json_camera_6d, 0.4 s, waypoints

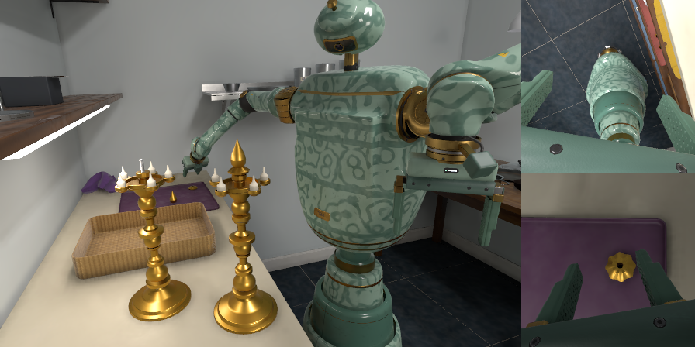R -333 -2 1545, -37 55 75, 82 -20 54, 57. L 281 91 506, 3 96 29, -93 -8 35, 110. Base. Camera 523, -3 -96 -28
{"right": {"position": [-0.333, -0.002, 1.545], "rotation": [-0.448, -0.811, 0.377, 0.816, -0.198, 0.544], "gripper": 0.057}, "left": {"position": [0.281, 0.091, 0.506], "rotation": [-0.359, 0.287, -0.888, -0.933, -0.075, 0.352], "gripper": 0.110}, "base": [0.000, 0.000, 0.000]}

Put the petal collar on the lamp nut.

{"right": {"position": [-0.335, 0.016, 1.577], "rotation": [-0.427, -0.828, 0.362, 0.827, -0.196, 0.527], "gripper": 0.057}, "left": {"position": [0.282, 0.091, 0.506], "rotation": [-0.362, 0.275, -0.890, -0.932, -0.076, 0.355], "gripper": 0.110}, "base": [0.000, 0.001, -0.001]}
